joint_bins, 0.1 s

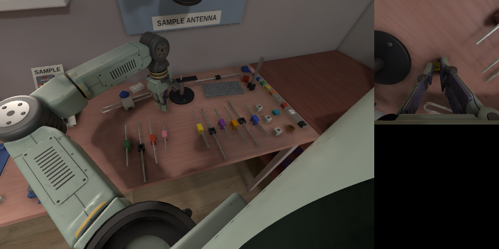R joints -22 98 84 101 81 94 80, 669 -248 26, 0 0 -100, -35 94 0, 13. Torso joints 531. Base. Camera 218 -44 494, 51 -37 -78, -58 -81 0

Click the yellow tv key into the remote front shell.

128 129 127 128 127 129 128 16 128 128 128 128
